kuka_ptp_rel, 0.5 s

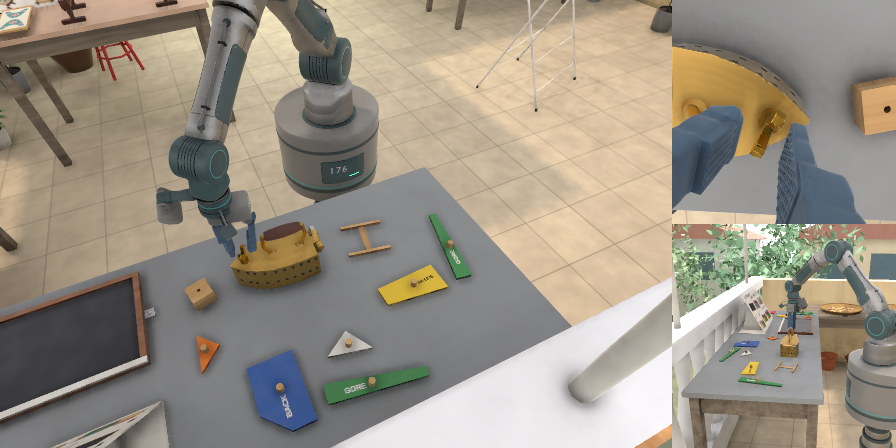R joints 38 37 91 0 52 150, 498 -370 128, 0 0 -100, -14 -99 0, 29. Torso joints 151. Base. Camera 1075 -297 793, -64 18 -75, 32 95 -4

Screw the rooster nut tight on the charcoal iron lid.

PTP_REL {A1 -1.05, A2 0.17, A3 -1.89, A4 0.21, A5 1.76, A6 -57.66}
